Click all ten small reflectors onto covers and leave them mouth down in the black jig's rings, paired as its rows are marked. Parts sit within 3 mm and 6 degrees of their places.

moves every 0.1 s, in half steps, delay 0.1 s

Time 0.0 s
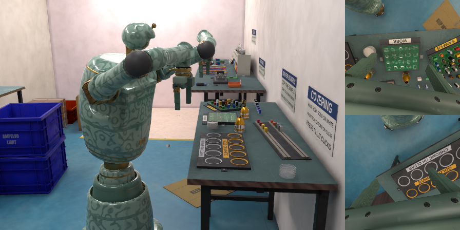C515 R513579594500600501540499592110e473528533 L549572746501600500540500592110e544528675

hold
L499498501 B501501503
B503503510
B505505521
R500498503 B508508532
B511510541
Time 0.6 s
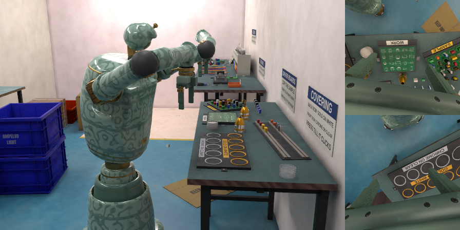C515 R519579600500600501535499594110e483528537 L546572754501600500535500594110e545528684

B513513549
L500502500 B515515557
B517517564
B518518570
B519520575
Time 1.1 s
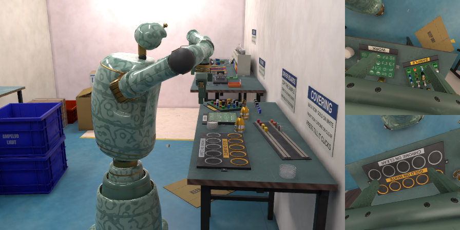C515 R539579627500600501513499599110e519528557 L531572783501600500513500599110e546528714

B519521577
B520521579
B520521579
B519521577
B518520574
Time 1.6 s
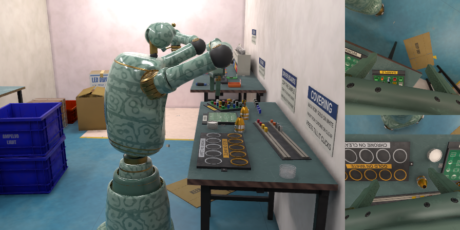C515 R556579668500600501483499599110e556528595 L502572815501600500483500599110e536528753

B518518571
B517517566
B515516559
B513513550
B511510542
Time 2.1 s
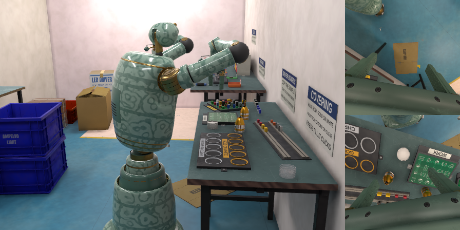C515 R559579703500600500460499592110e577528632 L472573833501600500460500592110e520528781

B509508533
B506506522
B503503511
hold
hold
